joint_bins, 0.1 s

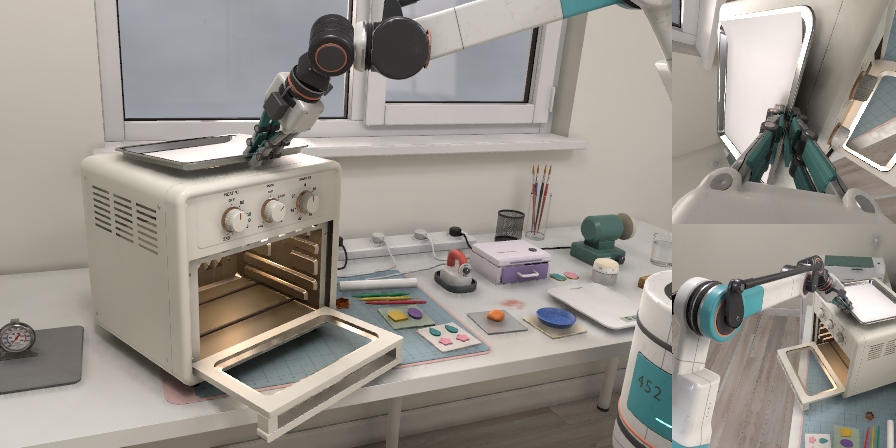R joints 21 34 109 -29 61 -41, 756 -397 400, 30 -57 -76, -35 68 -64, 9. Torso joints 105. Camera 1010 652 614, -34 -89 -30, -94 35 4

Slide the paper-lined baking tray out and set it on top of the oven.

128 128 127 129 128 128 51 128
